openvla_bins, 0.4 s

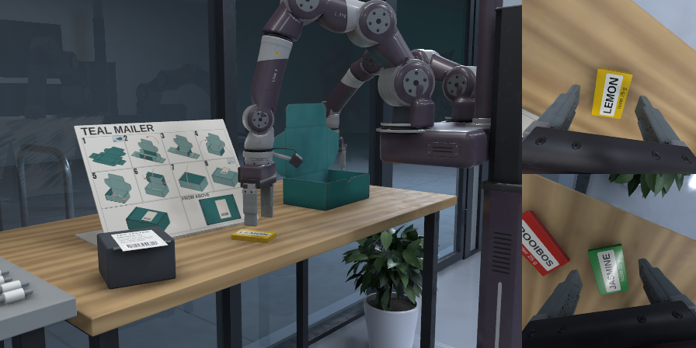R 255 -13 1922, 2 99 15, 97 1 -23, 84. L -4 97 1194, 1 99 15, -40 14 -91, 82. Base. Camera 1102, -1 -99 -14

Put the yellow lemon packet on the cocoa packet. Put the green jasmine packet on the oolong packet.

127 154 131 128 127 128 200 128 155 128 128 126 128 201 128 128 128
